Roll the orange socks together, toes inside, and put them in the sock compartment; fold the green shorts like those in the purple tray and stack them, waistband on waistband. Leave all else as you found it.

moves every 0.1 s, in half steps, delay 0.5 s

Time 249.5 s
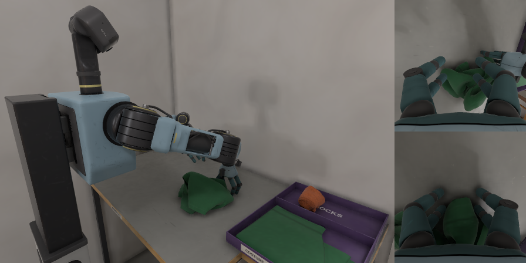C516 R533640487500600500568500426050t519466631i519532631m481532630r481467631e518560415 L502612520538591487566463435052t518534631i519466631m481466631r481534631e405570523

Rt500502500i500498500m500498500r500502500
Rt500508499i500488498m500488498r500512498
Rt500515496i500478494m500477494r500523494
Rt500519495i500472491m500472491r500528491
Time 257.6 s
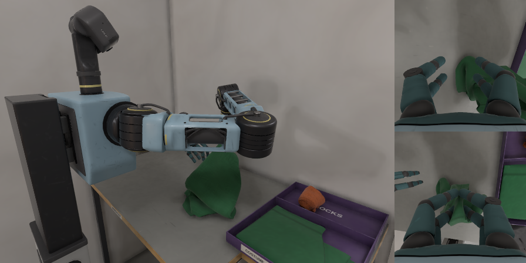C516 R532576468508595530565518426000t519490628i519505628m481508629r481490629e532538377 L502612520538591487566463435052t518534631i519466631m481466631r481534631e405570523

hold
hold
hold
hold
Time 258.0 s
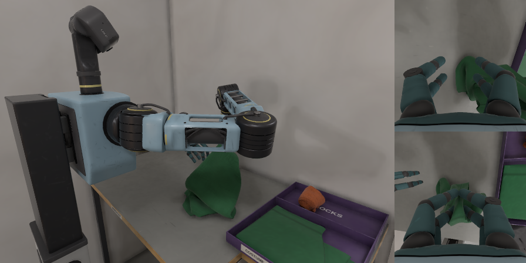C516 R532576468508595530565518426000t519490628i519505628m481508629r481490629e532538377 L502612520538591487566463435052t518534631i519466631m481466631r481534631e405570523

hold
hold
hold
hold
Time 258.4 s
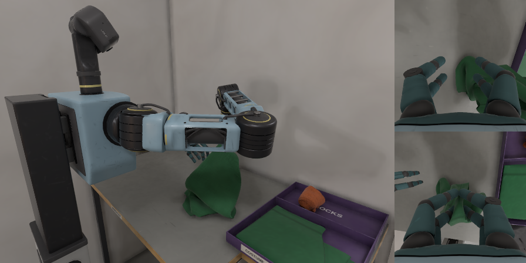C516 R532576468508595530565518426000t519490628i519505628m481508629r481490629e532538377 L502612520538591487566463435052t518534631i519466631m481466631r481534631e405570523

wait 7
R496496499 L498496499
R496488499e500488504 L498490499e503490499
R496476499e500476504 L498478499e503480499
R498462499e500462504 L496464499e503464499
R498450499e500452504 L496450499e503452499
R498438499e500444504 L496438499e503444499
R496430499e500440506 L498430499e504440500
R496432499e500442504 L498434499e504440500
R496438499e500442504 L498438499e504442500
